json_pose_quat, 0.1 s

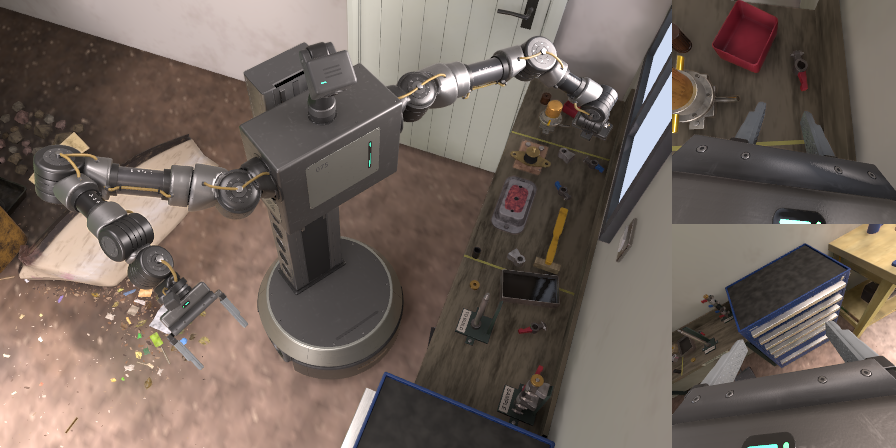R 353 -467 409, 83 20 -53, 20 -98 -6, 110. L 263 886 66, -19 57 -80, 95 32 0, 50. Base. Camera 892 -504 1560, -46 29 -84, 57 82 -4
{"right": {"position": [0.353, -0.467, 0.409], "rotation": [0.073, -0.870, -0.074, -0.482], "gripper": 0.110}, "left": {"position": [0.263, 0.886, 0.066], "rotation": [0.256, -0.554, -0.770, -0.185], "gripper": 0.050}, "base": [0.000, 0.000, 0.000]}

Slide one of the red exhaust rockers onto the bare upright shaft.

{"right": {"position": [0.352, -0.467, 0.409]}, "left": {"position": [0.260, 0.897, 0.068], "rotation": [0.238, -0.610, -0.728, -0.202], "gripper": 0.090}}
